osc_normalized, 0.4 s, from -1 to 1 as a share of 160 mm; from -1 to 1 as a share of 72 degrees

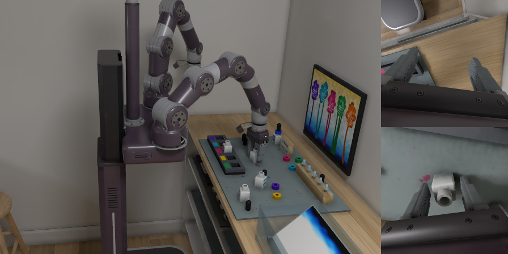R 473 10 42, 0 0 -100, -32 95 0, 56. L 256 386 204, 0 -1 -100, 45 89 -1, 94. Base. Camera -152 -1610 898, 18 90 -40, 98 -18 4

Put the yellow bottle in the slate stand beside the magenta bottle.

[0.000, -0.002, 0.000, 0.000, 0.000, 0.000, 0.40, 0.000, 0.000, 0.000, 0.000, 0.000, 0.000, -1.00, 0.000, 0.000, 0.000]
